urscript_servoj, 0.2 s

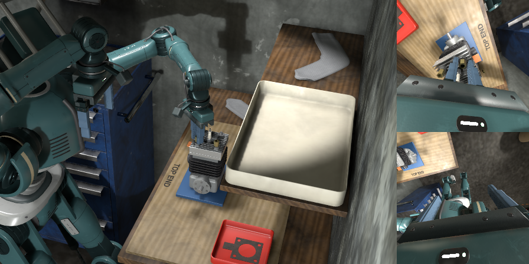R joints 164 32 -117 89 -31 110 -128, 311 -167 527, 0 0 -100, 0 -100 0, 110. L joints 106 51 -96 107 -79 92 103, 441 223 221, 1 0 -100, -75 67 -1, 22. Torso joints 421. Base. Camera 799 -1071 1240, -21 77 -60, 96 29 3
servoj([2.8611, 0.5581, -2.0443, 1.5460, -0.5351, 1.9247, -2.2291]) # right
rq_move(0) # right
servoj([1.8439, 0.8971, -1.6796, 1.8653, -1.3849, 1.6120, 1.8048]) # left
rq_move(204) # left
set_torso([0.421])
set_base([0.000, 0.000, 0.0000])

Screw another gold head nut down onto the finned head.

servoj([2.8616, 0.5583, -2.0443, 1.5469, -0.5350, 1.9242, -2.2288]) # right
servoj([1.8499, 0.8970, -1.6880, 1.8612, -1.3758, 1.6075, 2.2885]) # left
set_base([0.000, 0.000, 0.0001])
